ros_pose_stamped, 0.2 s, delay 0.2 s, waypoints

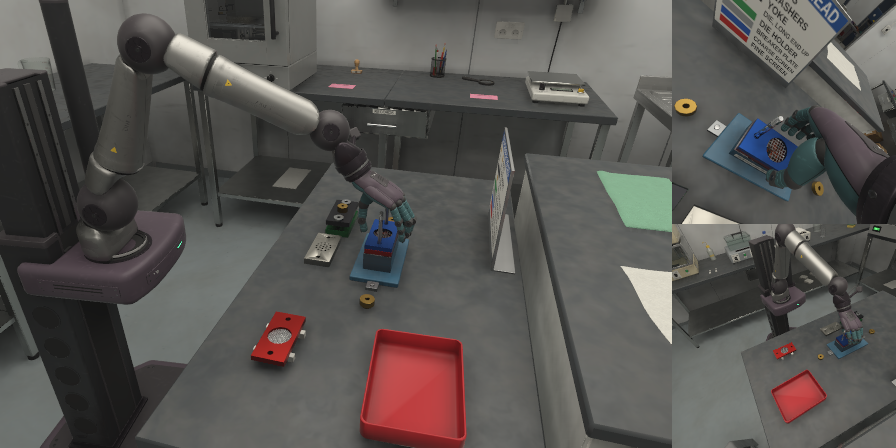R 636 51 81, 0 0 -100, 100 -9 0, 66, tips 15 6 124, 21 87 125, 4 88 125, -13 88 122, -27 90 109. Base. Camera 647 -813 573, -11 87 -49, 99 13 1
pose: {position: {x: 0.6360, y: 0.0505, z: 0.0814}, orientation: {x: -0.738, y: -0.675, z: 0.000, w: 0.001}}
gripper: {position: 0.0662}
thumb: {thumb_x: 0.0150, thumb_y: 0.0064, thumb_z: 0.1241}
index: {index_x: 0.0213, index_y: 0.0873, index_z: 0.1254}
middle: {middle_x: 0.0040, middle_y: 0.0879, middle_z: 0.1254}
ring: {ring_x: -0.0126, ring_y: 0.0882, ring_z: 0.1216}
little: {little_x: -0.0270, little_y: 0.0900, little_z: 0.1086}
base: {forward: 0.0000, left: 0.0000, turn_left: 0.000}

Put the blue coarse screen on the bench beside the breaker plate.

pose: {position: {x: 0.6358, y: 0.0505, z: 0.0721}, orientation: {x: -0.738, y: -0.674, z: -0.001, w: 0.001}}
gripper: {position: 0.0388}
thumb: {thumb_x: 0.0151, thumb_y: 0.0154, thumb_z: 0.1241}
index: {index_x: 0.0212, index_y: 0.0781, index_z: 0.1254}
middle: {middle_x: 0.0040, middle_y: 0.0788, middle_z: 0.1254}
ring: {ring_x: -0.0126, ring_y: 0.0791, ring_z: 0.1216}
little: {little_x: -0.0275, little_y: 0.0797, little_z: 0.1094}
base: {forward: 0.0004, left: 0.0000, turn_left: 0.000}
